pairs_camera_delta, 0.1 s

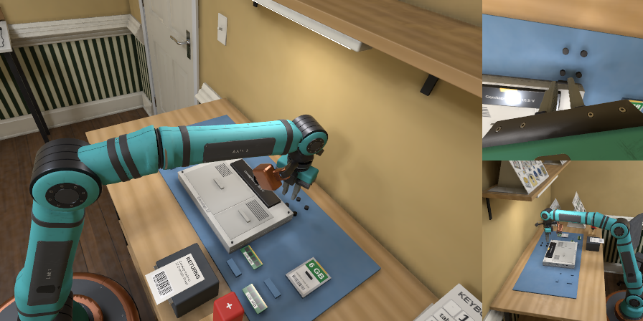R 150 100 908, -9 74 67, 80 45 -40, 21. Base. Camera 743, 8 -74 -67

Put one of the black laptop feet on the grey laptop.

position x=+1 y=+0 z=+2 rotation rx=+0.1 ry=+0.4 rz=+0.2 | base forward=+0 left=+0 turn_left=+0.0
